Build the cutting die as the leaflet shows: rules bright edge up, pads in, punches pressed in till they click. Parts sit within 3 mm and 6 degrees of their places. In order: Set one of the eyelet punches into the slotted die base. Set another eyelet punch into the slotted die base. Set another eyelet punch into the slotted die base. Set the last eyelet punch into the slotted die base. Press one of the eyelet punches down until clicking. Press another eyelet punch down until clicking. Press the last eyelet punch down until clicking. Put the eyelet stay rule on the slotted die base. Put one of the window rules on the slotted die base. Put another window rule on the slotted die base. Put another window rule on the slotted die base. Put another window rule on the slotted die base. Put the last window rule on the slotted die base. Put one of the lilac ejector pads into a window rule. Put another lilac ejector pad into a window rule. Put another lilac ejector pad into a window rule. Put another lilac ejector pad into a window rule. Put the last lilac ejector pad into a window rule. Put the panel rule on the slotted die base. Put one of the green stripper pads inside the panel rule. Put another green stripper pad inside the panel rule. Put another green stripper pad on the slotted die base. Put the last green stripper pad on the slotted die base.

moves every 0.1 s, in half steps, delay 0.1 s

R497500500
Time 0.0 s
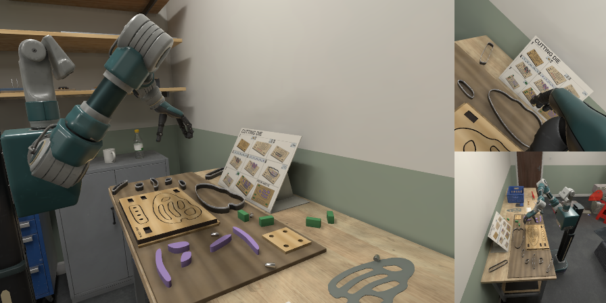C512 R445533509500600500581500559096t515488623i521606624m504606625r487607622l472604602e452466417

Rm500498500
Ri498500500m500481499r500489501l500498501
Ri496500500m500456485r500458494l502476507
Ri495500500m502445462r502437467l506446496
Rm502460457r503451448l507440468
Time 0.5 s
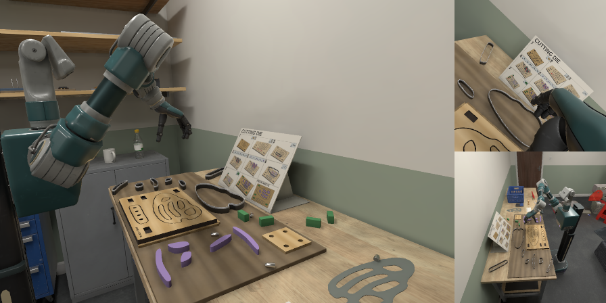C512 R445533509499600500581501559080t515488623i517606624m504560608r488561612l474575609e452466417

Ri498500500m502484470l505463455
Rl501490466
Rm500499494l500500486
Rm500500495r500500495l500501494
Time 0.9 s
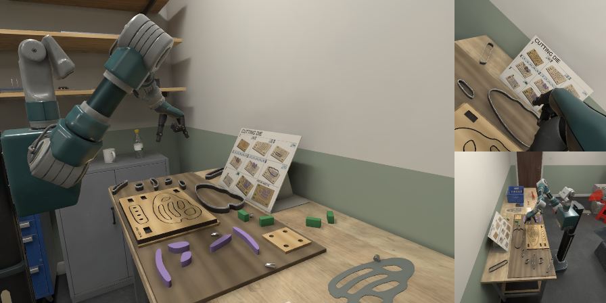C512 R445533509499600500581501559072t515488623i515605624m506544578r490540571l478538563e452466417

R496494501m500500497
R496484501e500486500
R496472501e501470501
R496460501e501460501
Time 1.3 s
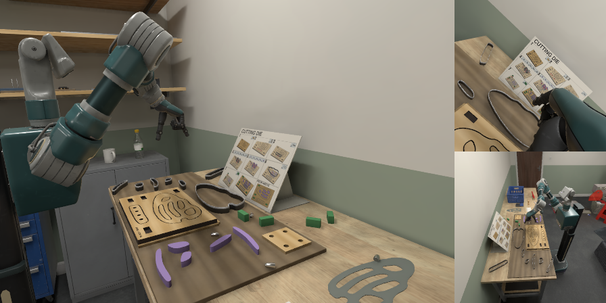C512 R445530509499600500581501559072t515488623i515606624m506544575r490540566l479539560e452465417

R497450500e501458499
R497444500e500456497
R497450500e501458499
R496458501e501460501
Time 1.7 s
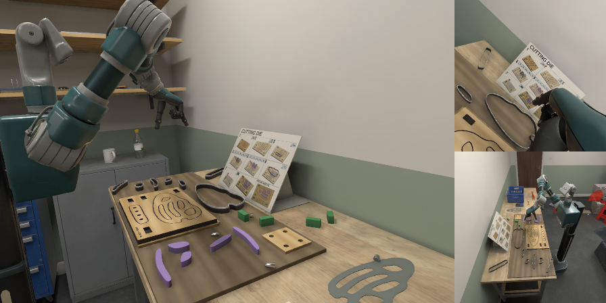C512 R445519509499600500581501559072t515488623i515606624m506544575r490540566l479539560e452453417

R496460501e501460501
R496460501e501458501
R497456500e500458500
R497456500e501460499
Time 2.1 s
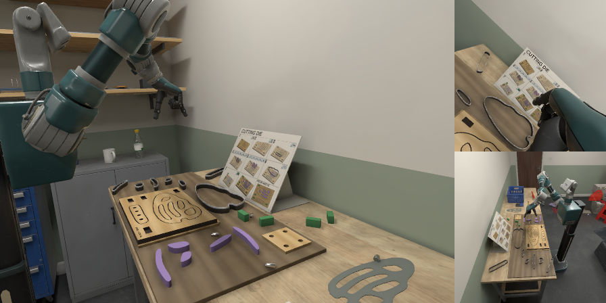C512 R445510509499600500581501559072t515488623i515606624m506544575r490540566l479539560e452444417

R497458500e503460500
R496458501e501458501
R496460501e501458501
R496470501e503460503
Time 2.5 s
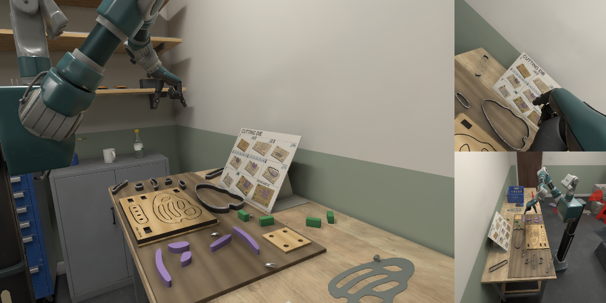C512 R445501509499600500581501559072t515488623i515606624m506544575r490540566l479539560e452435417

R497486500
hold
R497500500
hold
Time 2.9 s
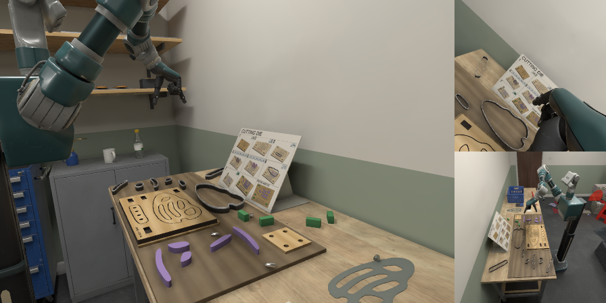C512 R445499509499600500581501559072t515488623i515606624m506544575r490540566l479539560e452432417

hold
hold
B500496498
B500486493
B500474486
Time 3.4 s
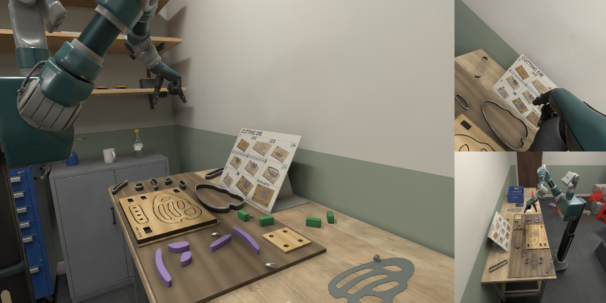C512 R445499509500600500581501559072t515488623i515606624m506544575r490540566l479539560e453432415

B500464481
B500456477
B501453475
B501454476
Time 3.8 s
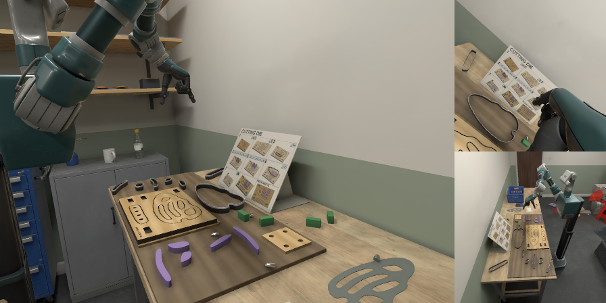C512 R459499490499600500584501554072t515488623i515606624m506544575r490540566l479539560e462432394

B500459479
B500467483
B500477488
B500490494
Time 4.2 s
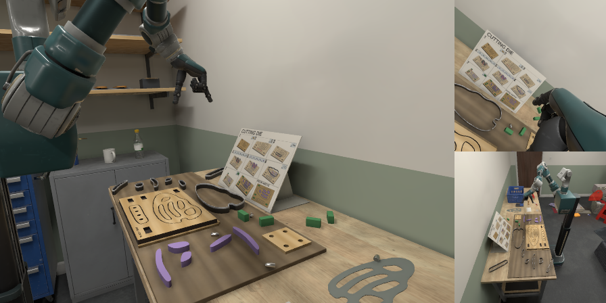C512 R472499470499600500587501549072t515488623i515606624m506544575r490540566l479539560e468432378

hold
hold
hold
hold
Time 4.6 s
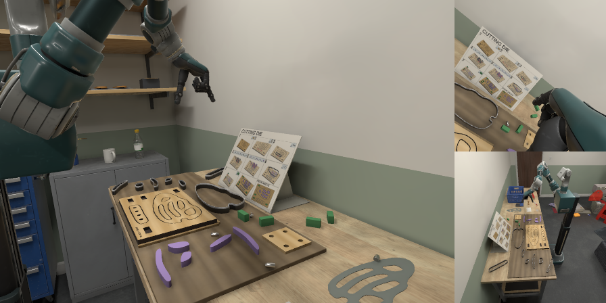C512 R472499470500600500588501548072t515488623i515606624m506544575r490540566l479539560e468432378

hold
hold
hold
hold
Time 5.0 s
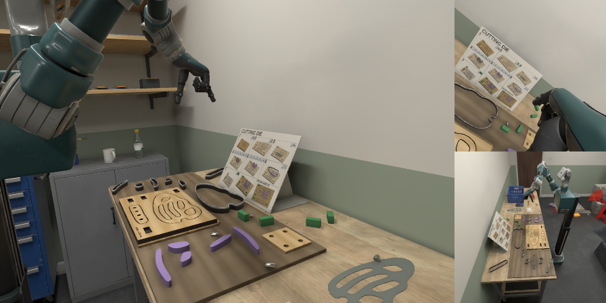C512 R473499469499600500588501548072t515488623i515606624m506544575r490540566l479539560e468432377

hold
hold
R505514487496494498500t500504501i500496501
R514532474492486494500t500510501i500491501
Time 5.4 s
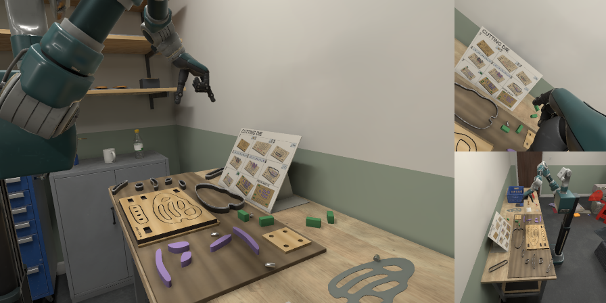C512 R473499469499600500588501548072t515488623i515606624m506544575r490540566l479539560e468432377

R521546461489480491500t500511501i500489501
R523552457486478491500t500513500i500487500
R526558451483476488500t500512500i500487500e519522468
R527562450483474485500t500512500i500487500e520524465
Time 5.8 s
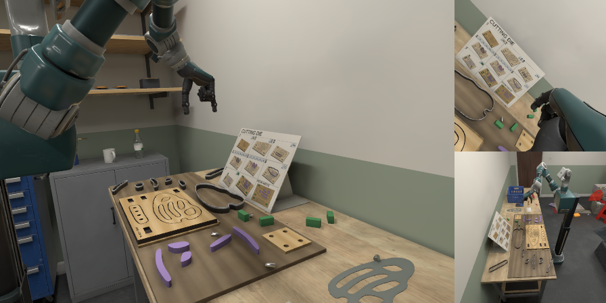C512 R478509460506599491579501561049t515503624i515590625m506544575r490540566l479539560e473437370

R527564447483472485500t500513500i500487500e521528461
R530566444486472485500t500512500i500488500e523534457
R530568442485472484500t500510500i500488500e521536455
R529568443486472483500t500509500i500489500e530554450
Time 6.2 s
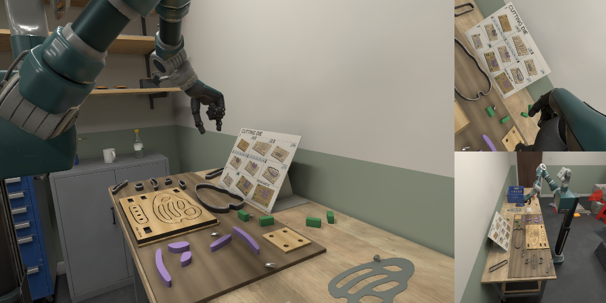C512 R485522449518597483567500574028t515516624i515575625m506544575r490540566l479539560e477442363

R527568444486472483500t500509500i500496500e543584438
R530568442488472481500t500501500i500499500e543608424
R532568440489472480500t501508498i501490498m500500499r500501499l500500499e533620412
R529568440491472481500t500501500i500498500m500500499r500501500l501500500e513622408
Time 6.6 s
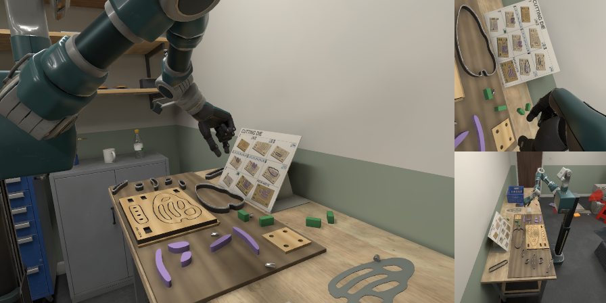C512 R493538435536591480548500588015t515525624i516567625m506544574r490540566l479539560e486465346

R526568440491472481500t500506499i500495499e493620405
R529568440492472480500t501516496i502487496m500500497r500500497l500500498e473608404
R530570439494472479500t499500500i499501500m500500501r500499500l499500500e455596402
R530570439494470479500i498507502l500500501e441584408
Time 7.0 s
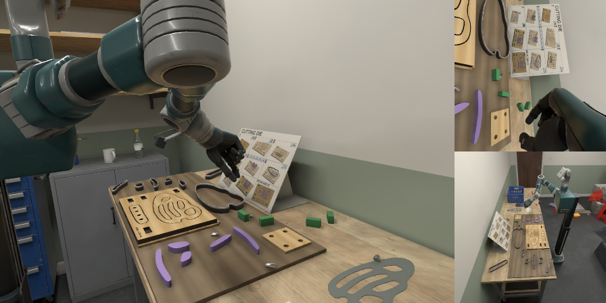C512 R501552423552584485528500596000t516537622i517555623m506544572r490541565l479539559e481488327

R530570439495470477500m500500502r500500502e432570413
R530568439496472479500
R529566440498472480500i500501500
R527560444499474482500
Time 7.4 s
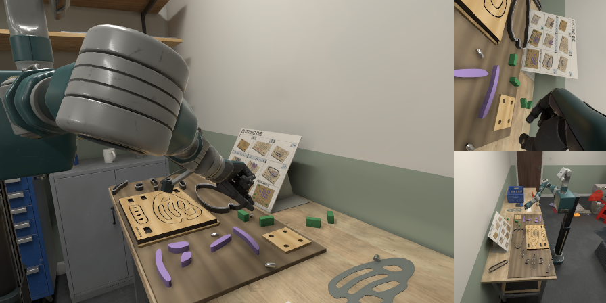C512 R509566410567574495508500600010t515529624i515564626m506544574r490540566l479539560e468499311

R524556453501478483500
R520552460500482486500
R514544471500486489500
R506534483499490493500
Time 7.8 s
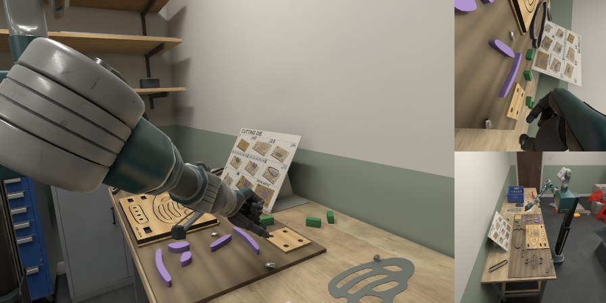C512 R514578401575566506492500600010t515529624i515564625m506544574r490540566l479539560e462501307

R502518493500496497500
hold
R497498503
hold
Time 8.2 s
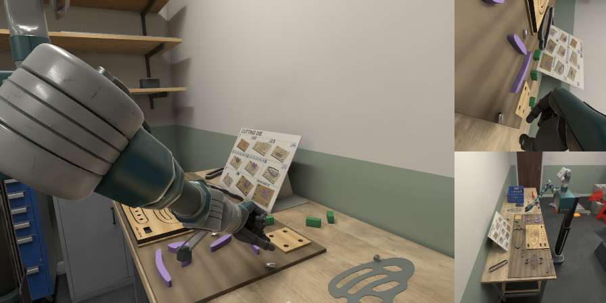C512 R515582399576564508489500599010t515529624i515564625m506544574r490540566l479539560e462502307

hold
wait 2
R496496501
hold
R497496503
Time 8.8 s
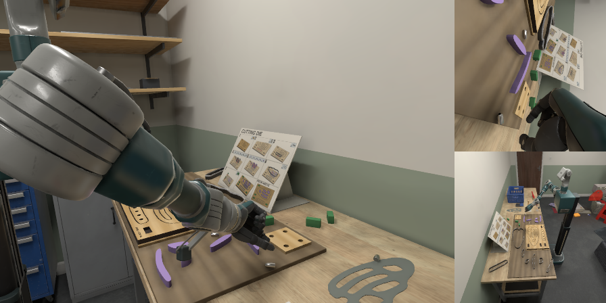C512 R515581399576564508489500599010t515529624i515564625m506544574r490540566l479539560e462502307

hold
hold
hold
R496490501
R496482501
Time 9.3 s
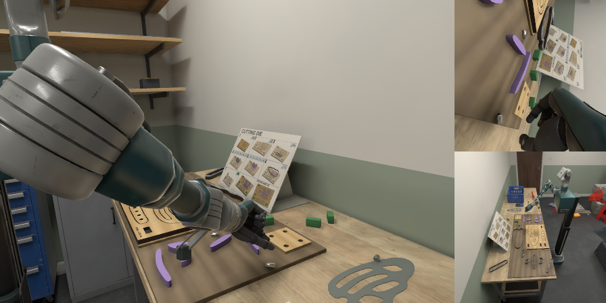C512 R515581399576564508489500599010t515529624i515564625m506544574r490540566l479539560e462501307

R496484501
hold
hold
hold
hold
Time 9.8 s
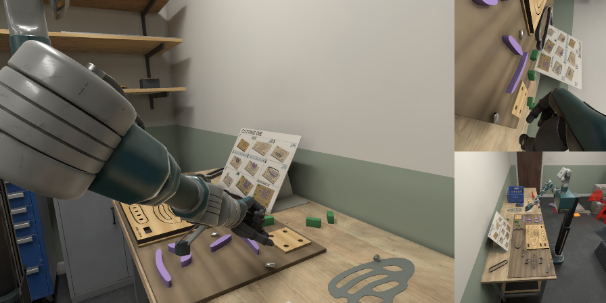C512 R515579400576564508489500599010t515529624i515564625m506544574r490540566l479539560e461501306

B500501500
B497507500
B492518500
B487531500
B482543500
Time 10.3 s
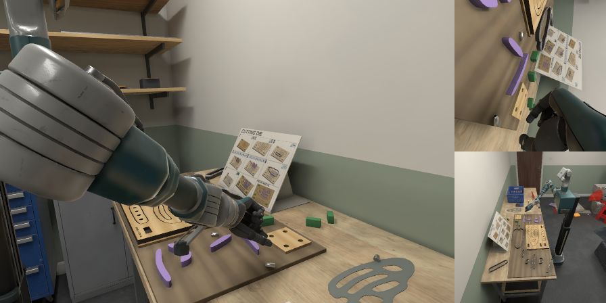C512 R512580402576565508489500599010t515529624i515564625m506544574r490540566l479539560e456501311

B478552499
B476557499
B476557500
B477555500
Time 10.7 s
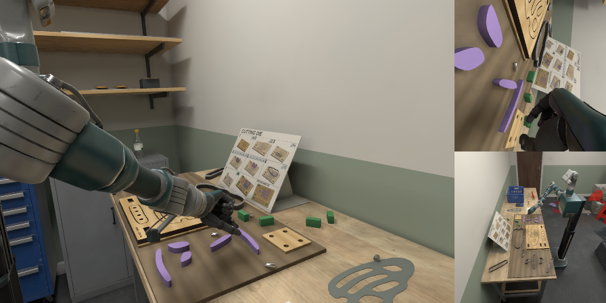C512 R492579418576564508489500599010t515529624i515564625m506544574r490540566l479539560e436501326

R503500497 B480549500
B483541500
B488530500
B493518500
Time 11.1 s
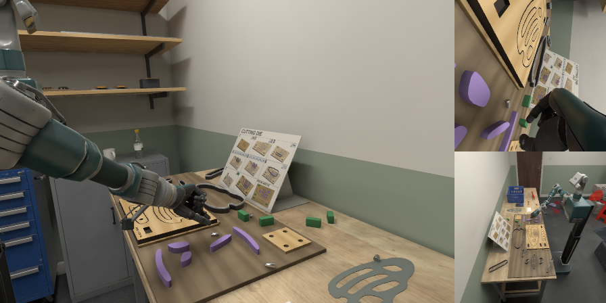C512 R476579430576564508490500599010t515529624i515564625m506544574r490540566l479539560e423501337

hold
hold
hold
hold
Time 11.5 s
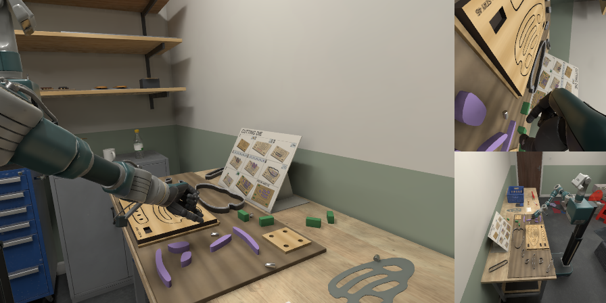C512 R474579433576564508490500599010t515529624i515564625m506544574r490540566l479539560e419501340

hold
hold
hold
hold
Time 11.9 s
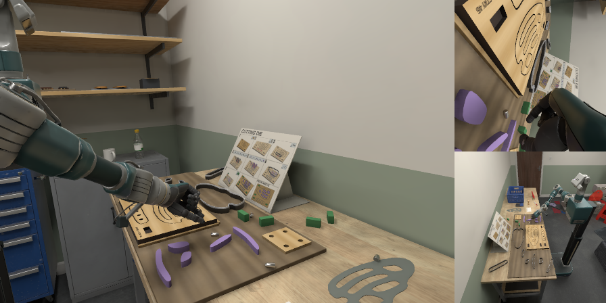C512 R473579433576564508489500599010t515529624i515564625m506544574r490540566l479539560e419501340

hold
R504498499500514503500
R511496495500532508500
R517496492501546513500
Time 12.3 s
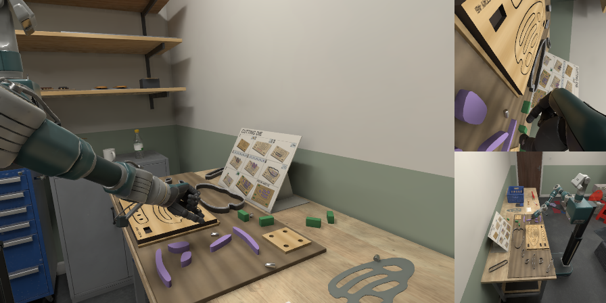C512 R474579433575566503497500600010t515529624i515564625m506544574r490540566l479539560e421501341

R522496488502554514500
R525496485502560514500
R527494485505564514500
R527496485507564513500
